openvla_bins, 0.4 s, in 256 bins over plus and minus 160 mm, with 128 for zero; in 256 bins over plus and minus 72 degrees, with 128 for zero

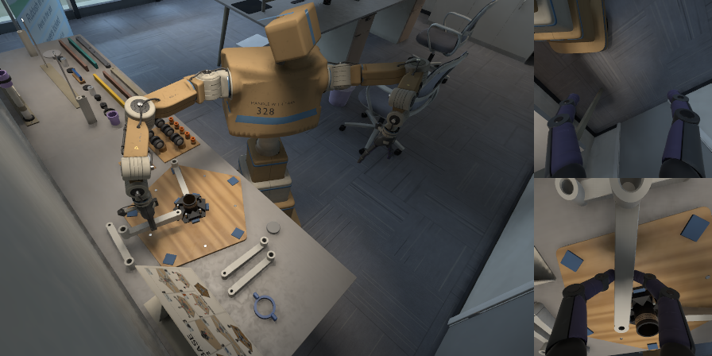R -426 169 1080, -8 64 77, -45 -71 54, 19, tips 0 -17 145, 0 18 146. L 480 -86 1284, -9 64 77, 96 -14 23, 126, tips 0 75 146, 0 -74 147. Base. Camera 1067, 9 -64 -76

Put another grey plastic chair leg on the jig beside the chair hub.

166 132 125 133 93 85 8 128 128 128 128 128 128 128 128 128 128 128 128 255 128 128 128 128 128 128 128 128 128
